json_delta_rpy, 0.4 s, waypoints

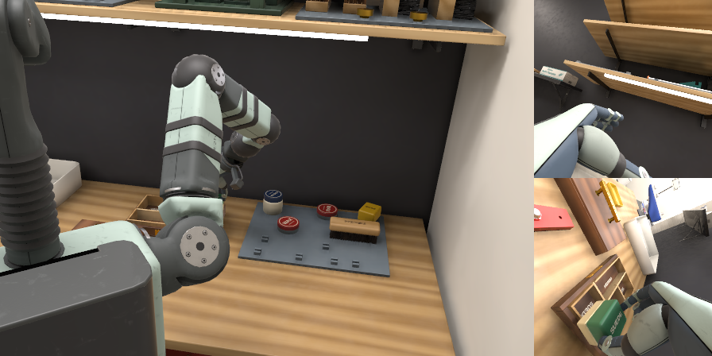R 464 -434 918, 22 -22 -95, 70 72 -1, 28, tips 13 11 104, 12 66 105, 5 38 53, -9 35 47. L 541 140 1187, 17 -97 -14, -91 -10 -41, 81, tips 13 10 103, 18 -89 104, 3 -89 105, -11 -90 102. Base. Camera -529 33 1496, 76 -48 -43, -52 -86 4

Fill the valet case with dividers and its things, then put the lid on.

{"right": {"position": {"x": 23.8, "y": 26.9, "z": -19.9}, "rotation": {"roll": 0.4, "pitch": 0.0, "yaw": 5.0}, "grip": 0.16, "thumb": {"thumb_x": 0.8, "thumb_y": 12.2, "thumb_z": -1.2}, "index": {"index_x": 1.3, "index_y": -11.5, "index_z": -2.0}, "middle": {"middle_x": 0.0, "middle_y": 0.0, "middle_z": -0.1}, "ring": {"ring_x": 0.0, "ring_y": 0.0, "ring_z": -0.1}}, "left": {"position": {"x": -0.1, "y": -0.1, "z": 0.1}, "rotation": {"roll": 0.0, "pitch": 0.1, "yaw": 0.0}}, "base": {"forward": -0.2, "left": -0.1, "turn_left": 0.0}}
